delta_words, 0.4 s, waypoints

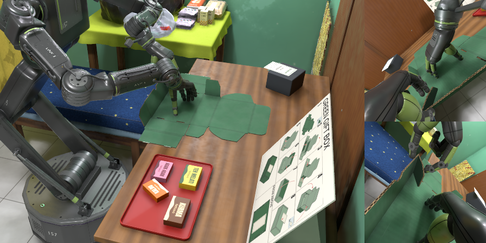R 8 800 1265, 14 99 -4, 36 -2 93, 92, tips 14 -7 125, 21 101 125, 4 100 125, -13 101 122, -28 100 105. L -56 744 1384, 11 99 -5, -93 12 34, 32, tips 15 -24 124, 23 -71 125, 6 -71 125, -10 -40 64, -21 -39 58. Base. Camera 1615, 1 57 82, 100 -2 0

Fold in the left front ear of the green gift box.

R left 2 down 11 near 3 tipnear 1 tipleft 1 close 17t501514502i499491501m500496500r500500500l500500500 L up 34 near 3 tipaway 0 open 3t500502500i500499501m500499500l500500501 B501500500
